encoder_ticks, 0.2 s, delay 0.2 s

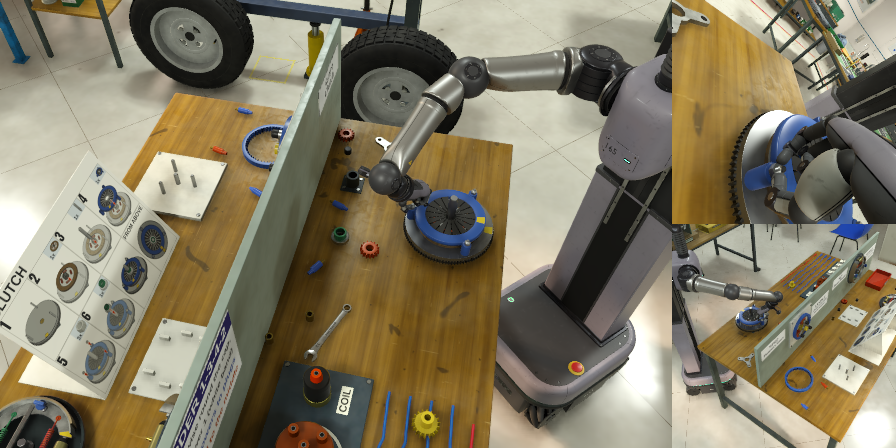R joints 94 34 55 59 123 102 17, 471 -251 79, -5 0 -100, -100 0 5, 3, tips 11 27 91, 16 49 93, 6 38 53, -8 36 48. Torso joints 797. Base. Camera 1164 490 1244, -34 -53 -78, -84 54 0
3114,2440,2678,2722,3449,3210,2246,3,11,27,91,16,49,93,6,38,53,-8,36,48,797,0,0,2048

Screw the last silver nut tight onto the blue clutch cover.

3111,2438,2679,2719,3453,3210,2249,6,11,25,90,16,50,93,6,38,53,-8,36,48,797,0,0,2048
